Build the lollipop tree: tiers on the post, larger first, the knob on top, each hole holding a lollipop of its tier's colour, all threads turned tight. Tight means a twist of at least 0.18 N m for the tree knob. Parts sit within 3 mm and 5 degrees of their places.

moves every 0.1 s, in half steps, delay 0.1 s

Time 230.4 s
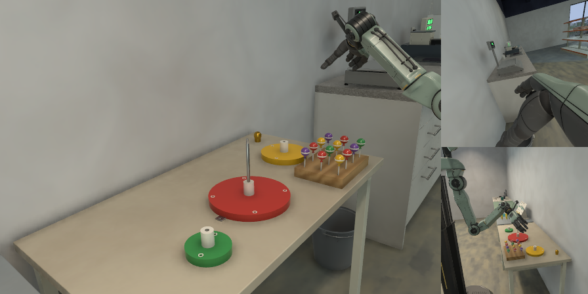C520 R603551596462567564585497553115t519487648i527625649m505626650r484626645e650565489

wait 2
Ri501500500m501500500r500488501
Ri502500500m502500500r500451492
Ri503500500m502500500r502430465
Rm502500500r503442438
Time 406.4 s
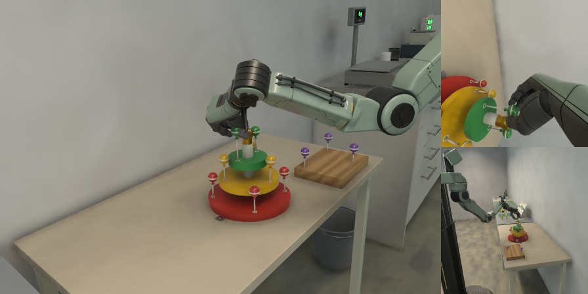C520 R503578492536567565413500549021t519536648i530576650m508575650r487551567e591560459

R500510504
R501512503
R502514501
R503514499
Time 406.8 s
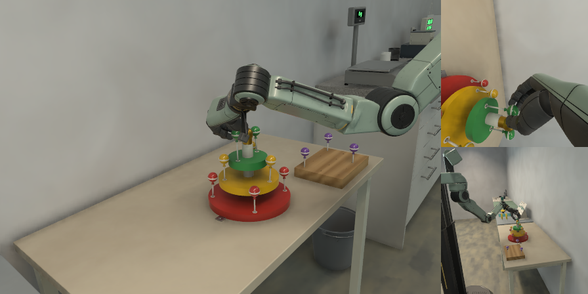C520 R503580493537567565413500549021t519536648i530576650m508575650r487551567e592561460

R504514500
R503512499
R503506499
R502502501
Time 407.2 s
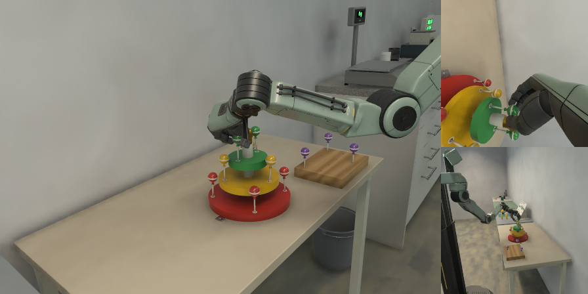C520 R504583493536567565413500549020t519536648i530576650m508575650r487551567e593562460

hold
R500500500
hold
Rt500509498i500495499m500496499
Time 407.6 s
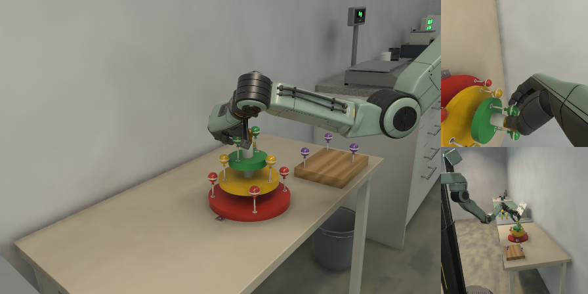C520 R504584493536567565413500549020t519536648i530576650m508575650r487551567e593562460

Rt500503499i500498499m500499499
Rt500499500i500501500m500501500
hold
Ri500501500m500501500
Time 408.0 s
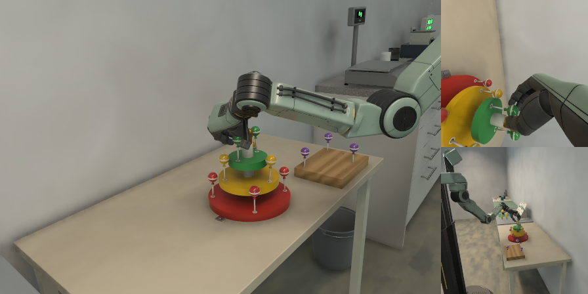C520 R504584493536567565413500549023t519534648i531577650m508576650r487551567e593562460

Rt500499500i500501500m500501500
Rt500497500i499503500m500503500
Rt500493500i499507500m500508500r500499503
Rt500495500i500506500m500506500r500497507
Rr500497508
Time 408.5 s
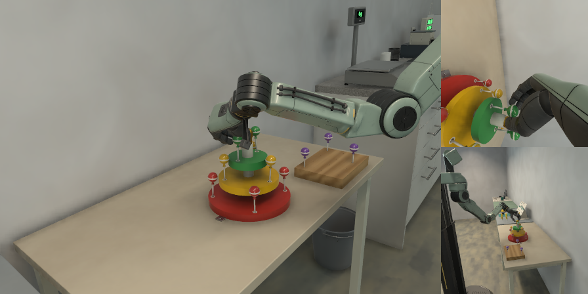C520 R504584493536567565413500549034t519530649i530582650m508582650r487551569e593562460

Rr500499507
Rr500500505
R501498498
R495490491r500500502
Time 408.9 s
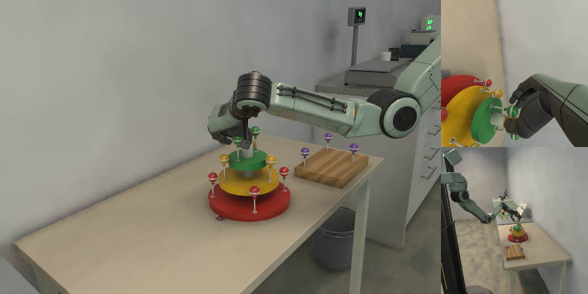C520 R504583493536567565413500549037t519528648i530584650m508584650r487548578e593562460

R491480482
R485466472m501500500
R481454466t501498500i500501500m501502500
R475436456t501495500i500505500m500506500
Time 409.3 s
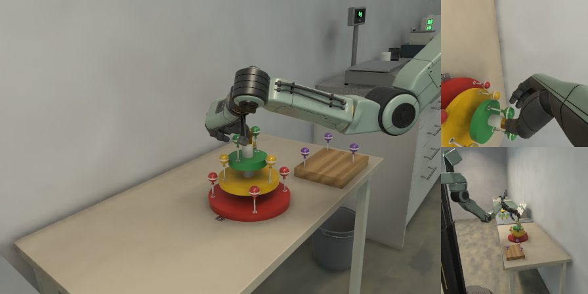C520 R501578488536567565413500549037t519528648i530584650m508584650r487548579e589556456

R473430451t500492500i500508500m500509500
R479442461t500490500i500510500m500510500
R487464476t500489500i500511500m500510500
R495482491t500491500m500508500
